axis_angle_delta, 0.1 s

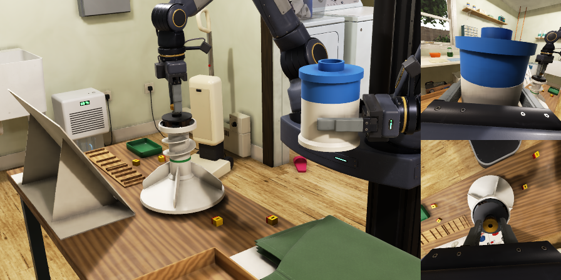R 487 -227 1012, 0 0 -100, 31 95 0, 37. L 461 269 1091, 73 -68 0, -68 -73 0, 98. Base. Camera 1086 877 1356, -50 -80 -34, -83 55 -5

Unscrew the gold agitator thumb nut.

right position: -0.1 0.0 0.0; rotation: 0.00 0.00 -1.00 11.5
left position: 0.0 0.0 0.0; gripper: 8.8
base: 0.0 0.0 0.0
